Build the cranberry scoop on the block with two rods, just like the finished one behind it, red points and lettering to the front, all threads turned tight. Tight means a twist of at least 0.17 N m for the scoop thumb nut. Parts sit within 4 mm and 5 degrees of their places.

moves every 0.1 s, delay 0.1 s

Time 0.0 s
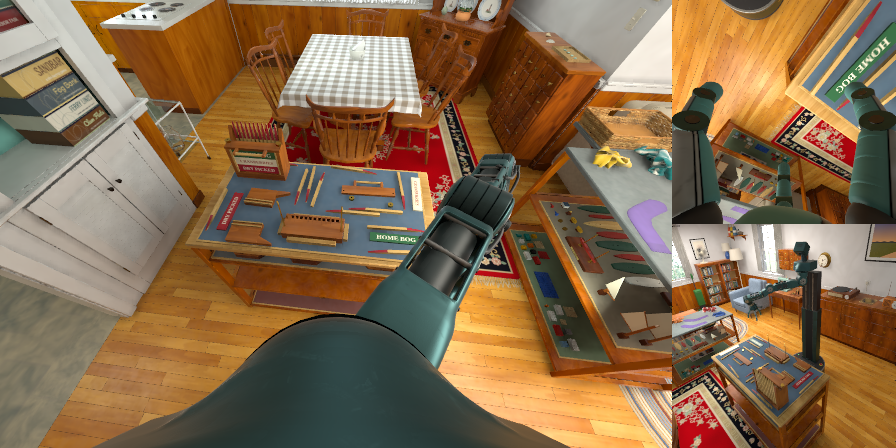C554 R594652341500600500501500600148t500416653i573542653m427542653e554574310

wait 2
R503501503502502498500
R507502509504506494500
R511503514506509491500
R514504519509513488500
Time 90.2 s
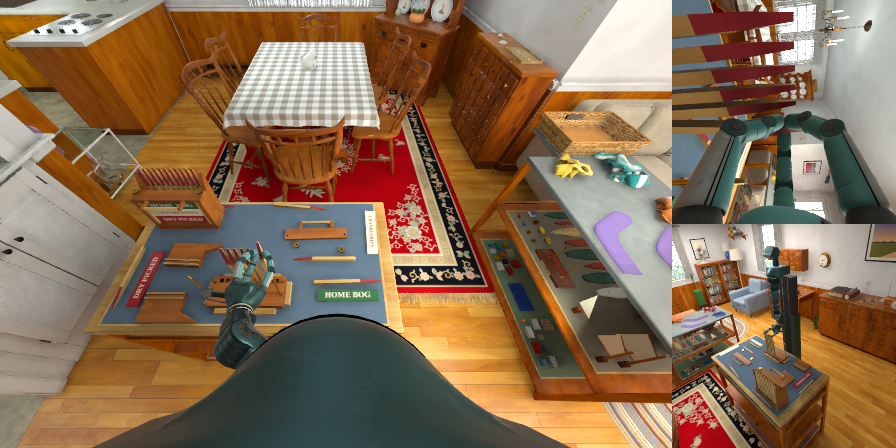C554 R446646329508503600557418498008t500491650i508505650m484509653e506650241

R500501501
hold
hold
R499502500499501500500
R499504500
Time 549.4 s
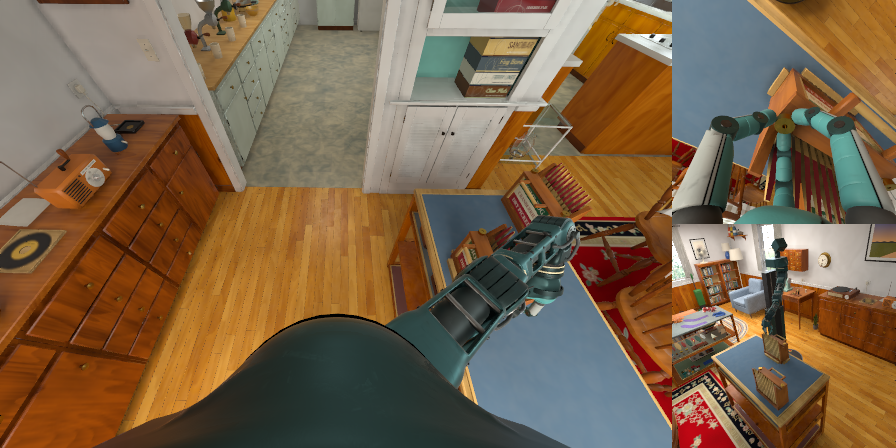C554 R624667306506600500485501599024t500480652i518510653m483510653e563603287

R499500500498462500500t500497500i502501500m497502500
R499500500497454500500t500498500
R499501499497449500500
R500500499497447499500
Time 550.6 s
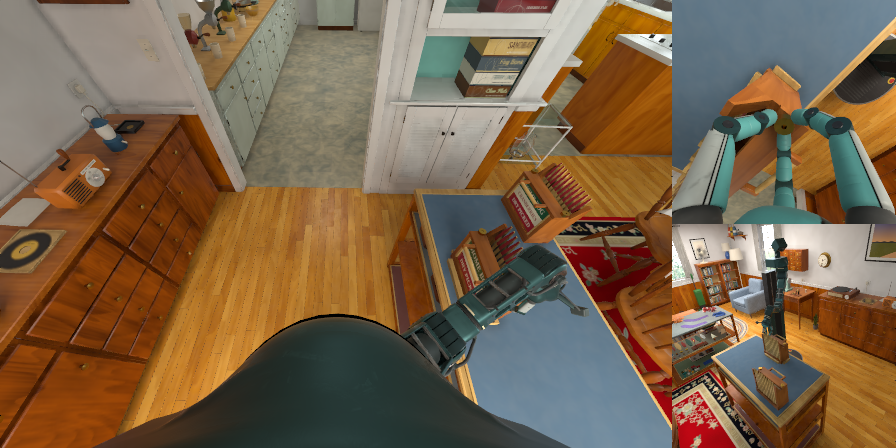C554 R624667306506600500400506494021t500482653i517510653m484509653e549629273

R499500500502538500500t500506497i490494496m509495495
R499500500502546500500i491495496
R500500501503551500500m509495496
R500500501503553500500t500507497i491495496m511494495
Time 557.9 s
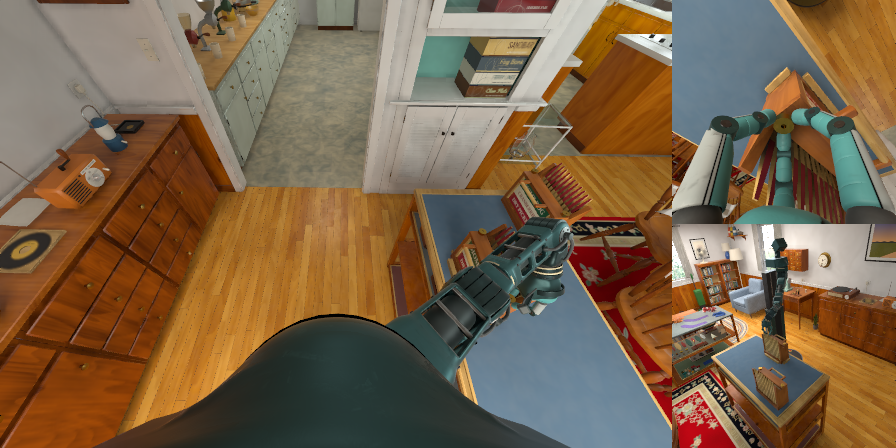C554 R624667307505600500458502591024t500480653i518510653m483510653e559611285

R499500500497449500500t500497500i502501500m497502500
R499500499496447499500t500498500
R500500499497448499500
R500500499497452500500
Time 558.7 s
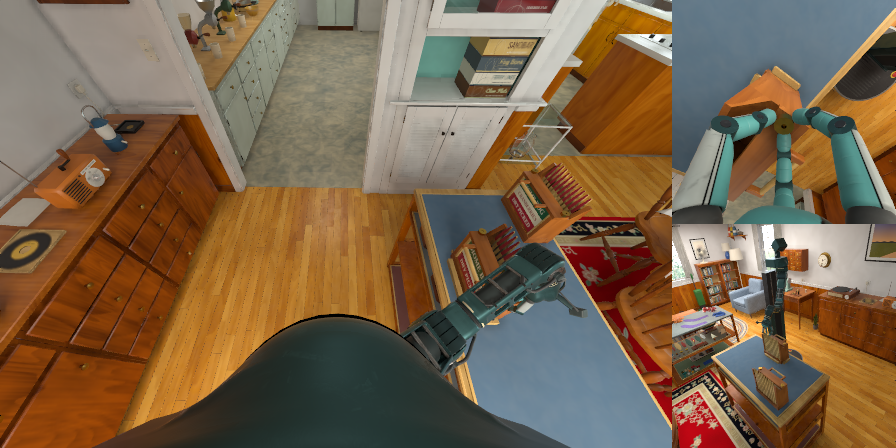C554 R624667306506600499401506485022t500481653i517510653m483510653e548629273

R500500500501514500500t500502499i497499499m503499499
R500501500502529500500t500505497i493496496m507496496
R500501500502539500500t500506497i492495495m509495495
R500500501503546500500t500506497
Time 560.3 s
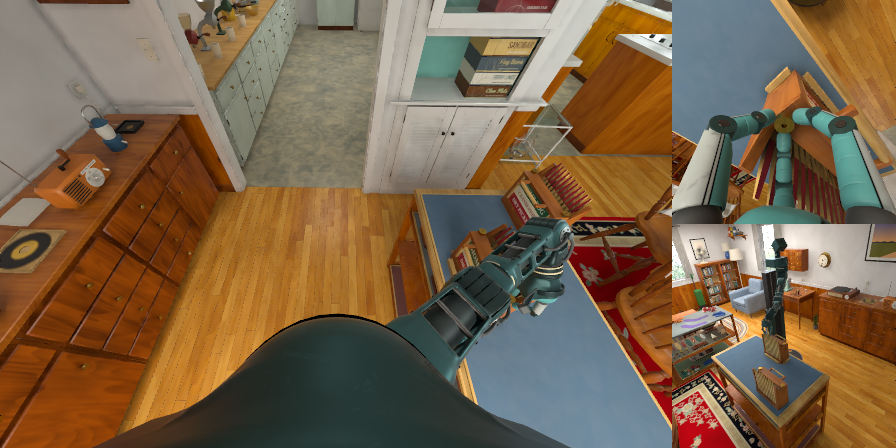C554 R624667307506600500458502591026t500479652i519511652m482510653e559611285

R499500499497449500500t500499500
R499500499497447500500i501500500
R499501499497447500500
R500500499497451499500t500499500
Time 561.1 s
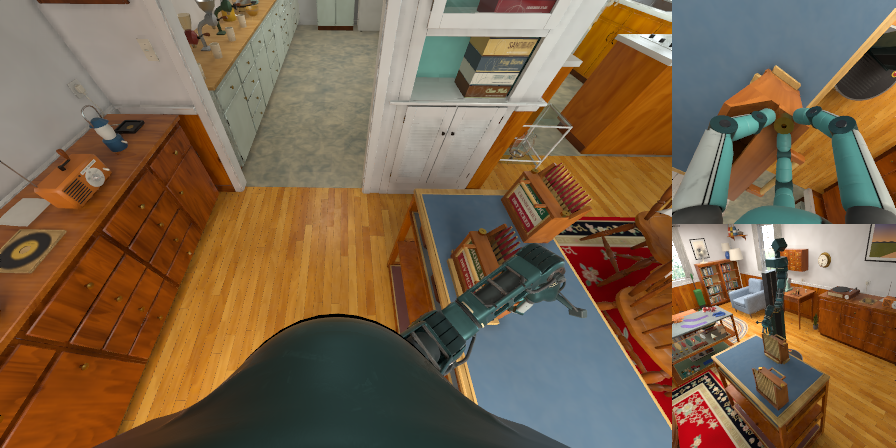C554 R624667307506600500401506485023t500481652i518510653m484509653e548630273

R500500499501514500500t500502500i499500500m501500499
R500501500502529500500t500503499i496498498m506497497
R500501500502538500500t500506496i492495495m510494494
R500500500502546500500i493496496m510494495
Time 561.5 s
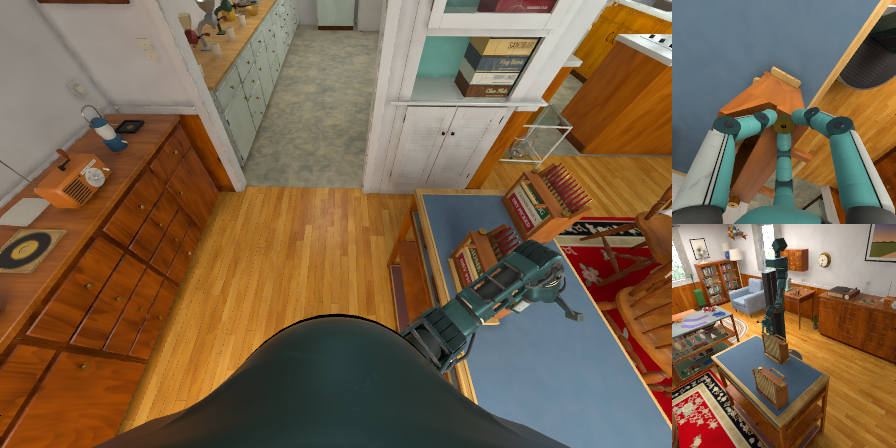C554 R624667306506600500403506522020t500482653i516509652m484509653e550627276

R500500500503551500500t500506497m509495496
R501499500503553500500
R501499500503552500500t500507497i493496497m510494495
R500499500503549500500t500508497i492495496m511493495
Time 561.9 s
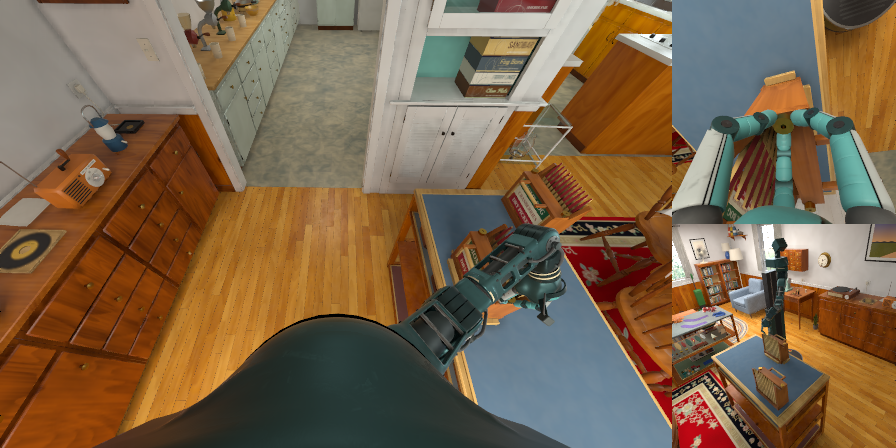C554 R624667306506600500446503584020t500482652i516509652m485509652e557615284

R500499499502543500500i491495496m511493494
R501499499502533500500m511493494
R500499499502524500500m511493494
R500499499501513500500m511493494
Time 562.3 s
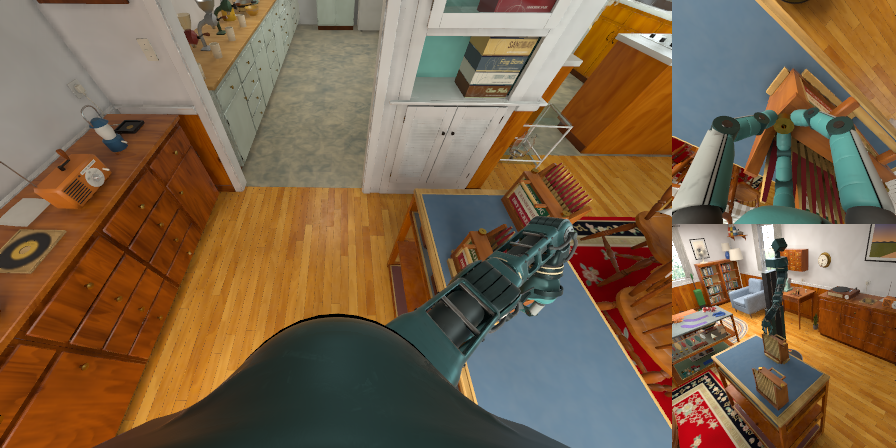C554 R624667306506600500494500600019t500482652i516509652m485509653e565600288

R500499499500505500500
hold
hold
R500499500500490500500t500506498i493496497m509494496
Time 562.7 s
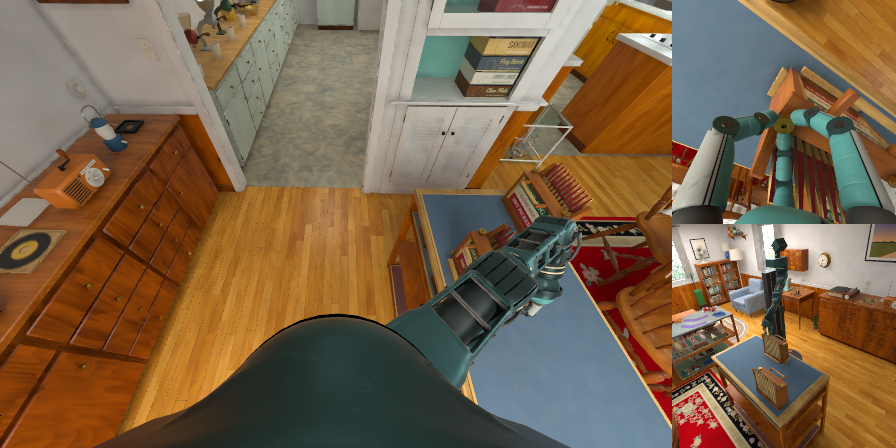C554 R624667306506600500499501600019t500482652i516509652m485509653e566596288

R500499500499480500500t500502499i498499499m503498499
R500500500499470500500t500499500i501500500m499500500
R500500500498462500500i501501500m499501500
R500500500497454499500t500498500i501501500m498501500
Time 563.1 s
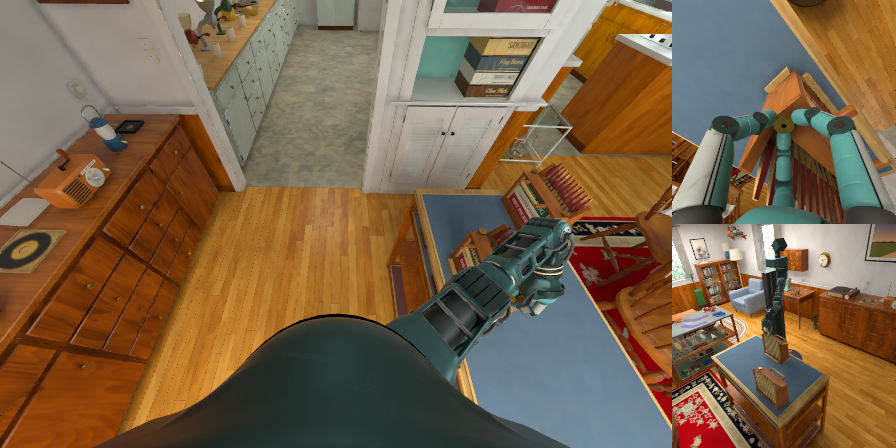C554 R624667307505600500458502591023t500480652i518510652m484509653e559611285

R499500500497449499500t500498500i501501500m498501500
R499500499497447500500t500498499i502501499m498501499
R500500499497448500500m497502500
R500500499497452500500t500499500i501501500
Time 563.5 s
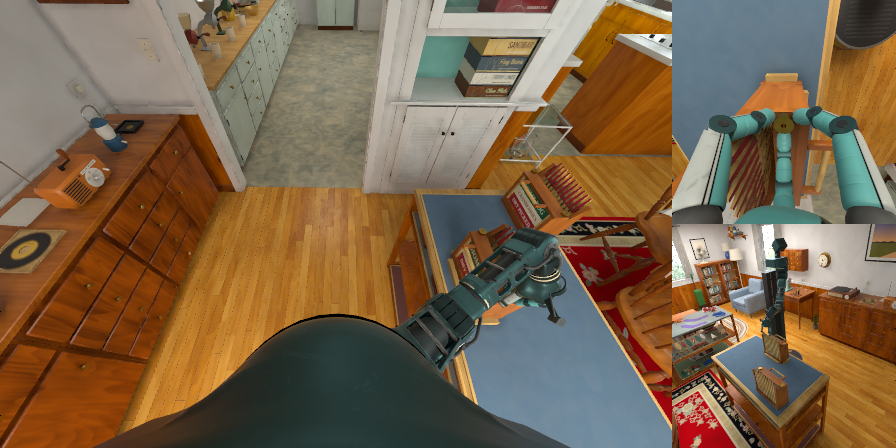C554 R624667307506600500407505536027t500478652i519511652m482511652e551625278

R500500499497457499500t500502501i499499501m503498500
R500500499498466499500t500503501i497498501m505497500
R500500500499477500500t500504500i496498500
R500500500500496500500t500505500i495497500m500500499
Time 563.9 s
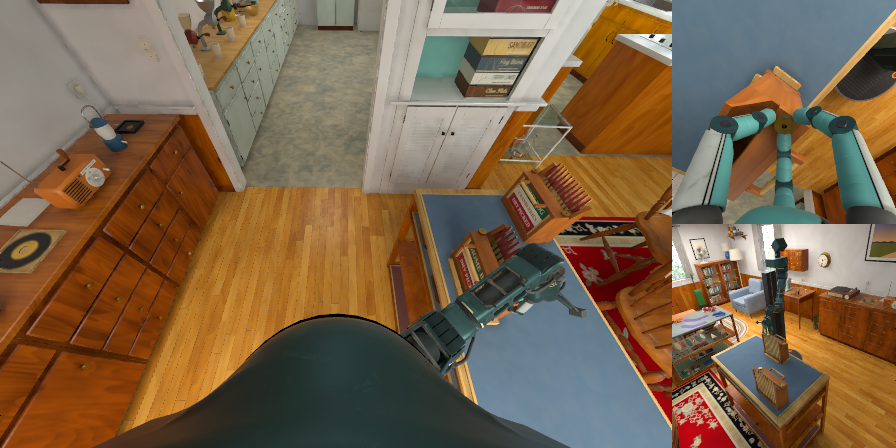C554 R624667307506600500401506485023t500481653i518510653m483510653e548630272

R500501499501514500500t500505500i499500500m500500499
R500501500502529501500t500501499i498499499m503498498
R499500500502539501500t500504498i494497497m509495497
R499500500502546500500t500507496i490494495m512493495
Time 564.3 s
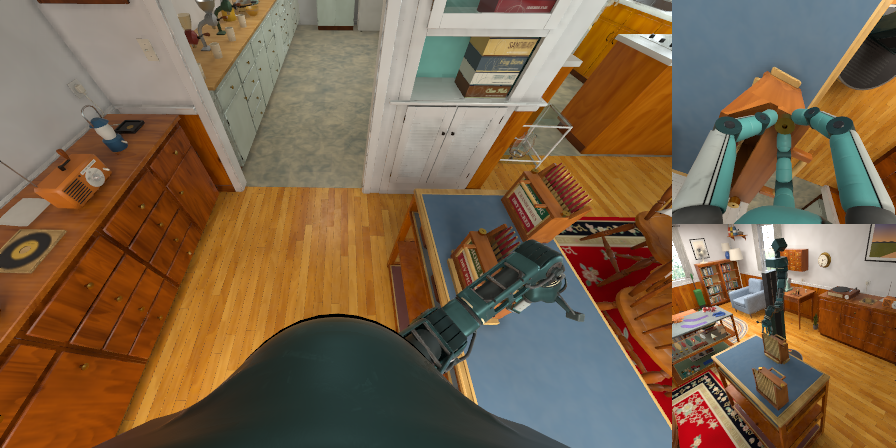C554 R624667306506600500403505523021t500482653i517510653m484509652e550627276

R499500500503550500500t500509496i488493494m513493495
R499500500503553500500
R500500500503553500500
R500500500502548500500
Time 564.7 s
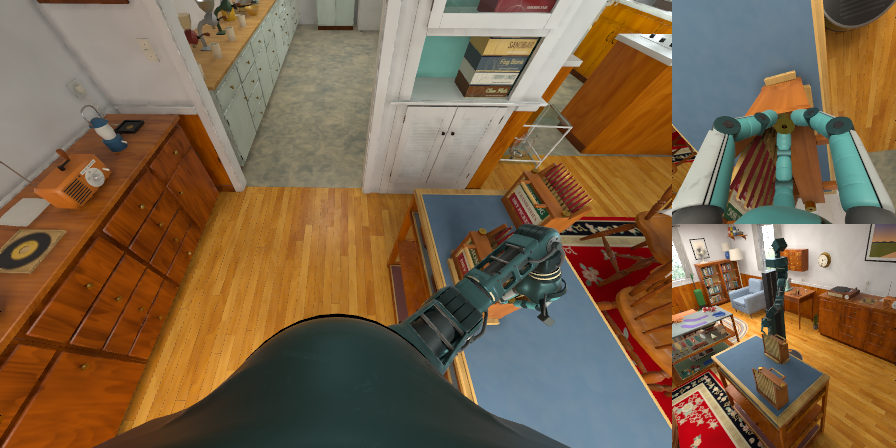C554 R624667306506600500446503584019t500483652i516509652m485509653e557615284

R500500500502543500500t500507497i492495496m508495496
R500500500502534500500t500502499i497498499m503498499
R500500500502523500500t500499500i501500500m499500500
R500500500500504500500t500498500m499501500
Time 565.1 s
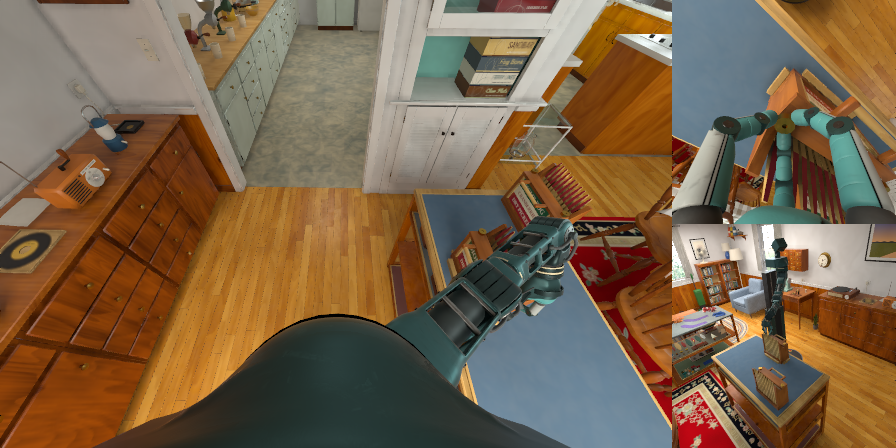C554 R624667306506600500494500600021t500482652i517510653m484509653e565600288

R500500500499486500500t500498500i501501500m498501500
R499500501498471500500t500498500i502501500
R499500500498462500500t500497500i503502500m497502500
R499500500497454500500
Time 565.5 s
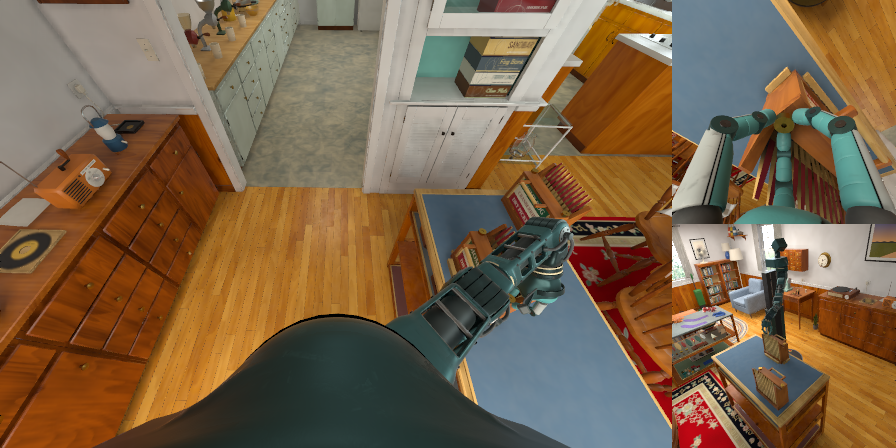C554 R624667306506600500458502591026t500479652i519511652m482510653e559612285

R500500499497449500500
R500500499497447500500m498501500
R500501499497447499500i499500500
R500500499497451499500m500500499
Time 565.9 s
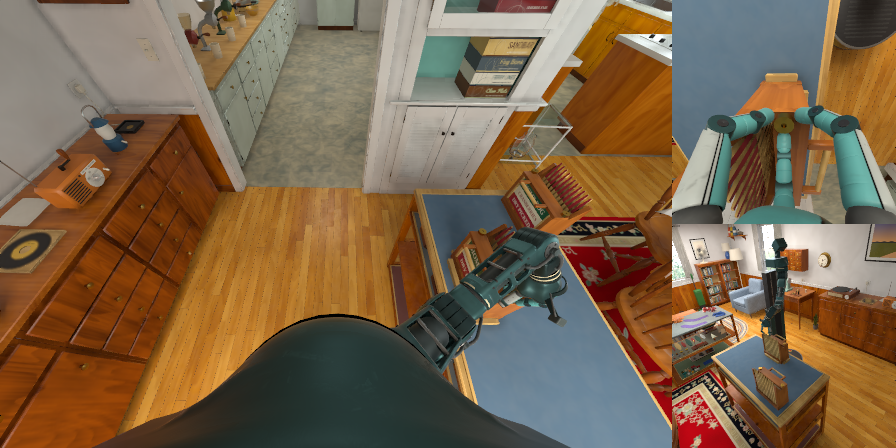C554 R624667307506600500407505535030t500478652i520512652m480512653e551625278

R499500499497458500500t500503500i498499500m504498499
R500500500498467500500t500505500i496497500m505497500
R500500500499477500500t500505500
R500500499500496500500t500505500i496497500m505497500
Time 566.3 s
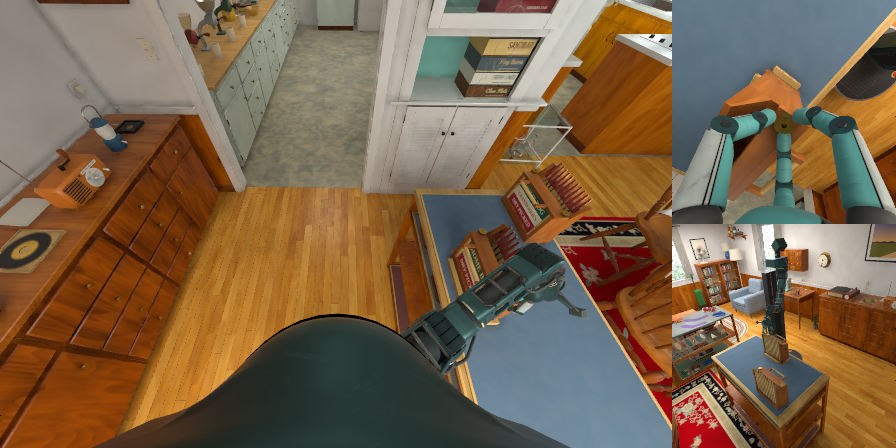C554 R624667307506600500401506485022t500481653i517510653m483510653e548630273

R500501499501514500500t500500499i498499500m501500500
R499501500502529500500t500503498i496498498m506496497
R499501500502539500500t500507497i492495496m510494495
R500500500502546500500t500509496i491495495m510494494
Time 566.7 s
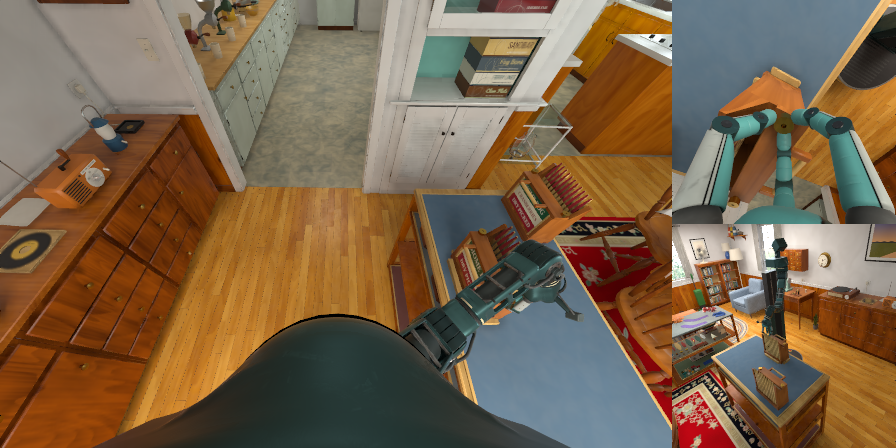C554 R624667306506600500403506523020t500481652i516509652m485509653e550627276

R500500500503551500500t500508497i493496496m508495496
R500500500503553500500
R500500500503552500500t500508497i492495496m509494495
R500499500503548500500t500509496i491494495m511493494
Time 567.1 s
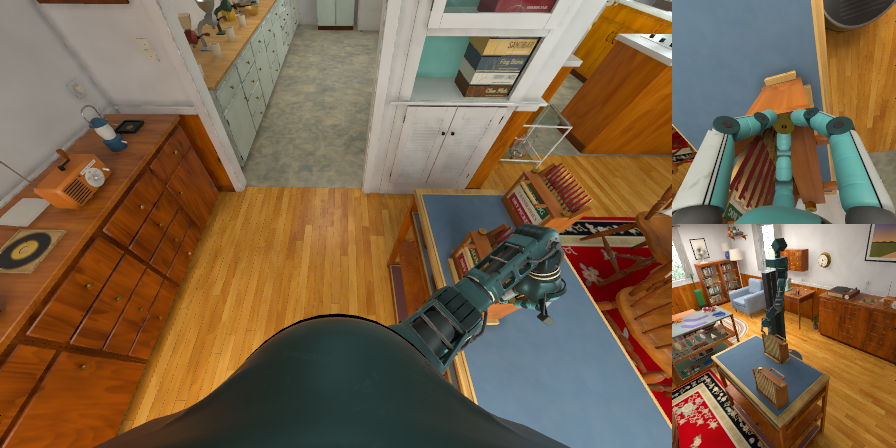C554 R624667306506600500446503584019t500482652i516509652m485509653e557615284

R500499500503543500500i490494495m511493494
R500500500502534500500t500508497i492495496m509494495
R500499500501524500500t500506498i493496497m507495496
R500499500501513500500m507495496
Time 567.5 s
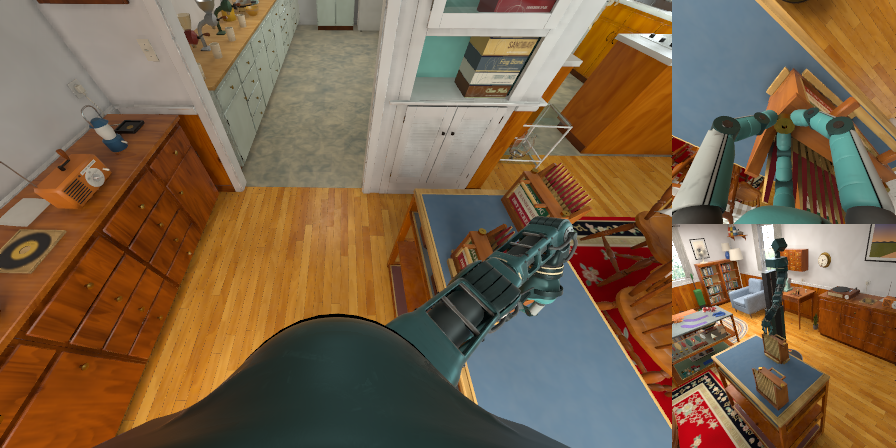C554 R624667306506600500494501600019t500482652i516509652m485509653e565599288

hold
hold
hold
hold
R500500501500491500500t500505498i494496497m506496497
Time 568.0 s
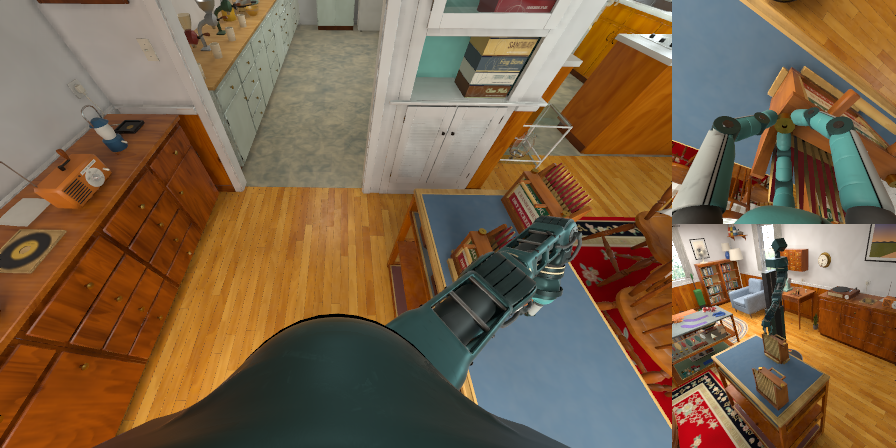C554 R624667306506600500498500600020t500482652i516509652m485509652e566597288

R500500501499481500500t500502499i498499499m502499499
R499500500498471500500t500499500i501500500m499500500
R499500500498462500500t500499500i501501500m499501500
R499500500497454500500t500498500i502501500m498501500
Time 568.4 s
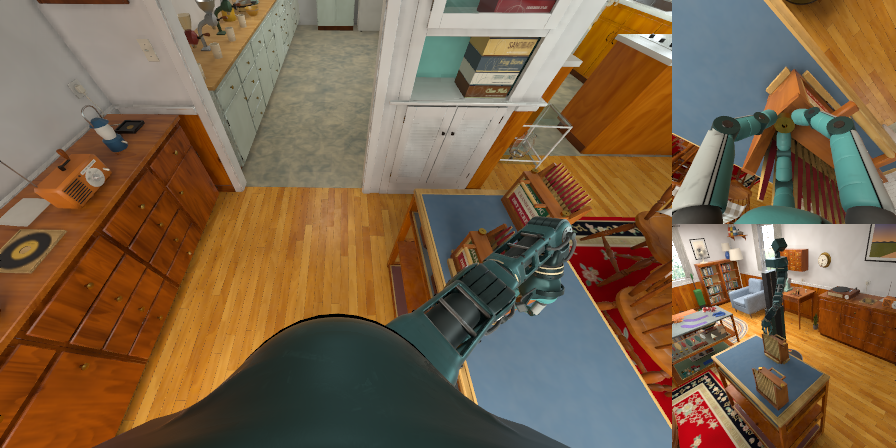C554 R624667307506600500466502594022t500481653i517510653m484509653e559612285

R499500500497449500500t500498500i502501500m498501500
R499500499497447499500t500497500i503502500m497502500
R500500499497447499500
R500500499497451500500i501500500
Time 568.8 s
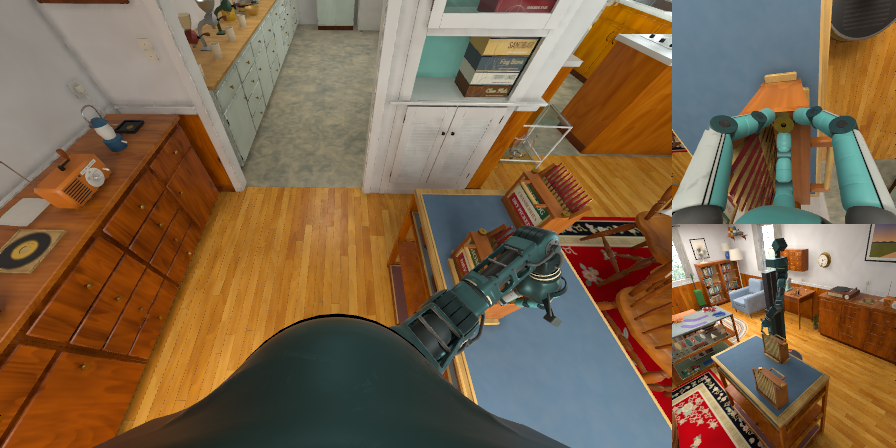C554 R624667307506600500411505545028t500478653i520511652m481511653e551625278

R500500499497458500500t500504500i498499500m503498500
R501500499498467499500t500506500i496498500m505497500
R500500500499477499500t500506500i496498500
R500500500500496500500i496497500m505497500
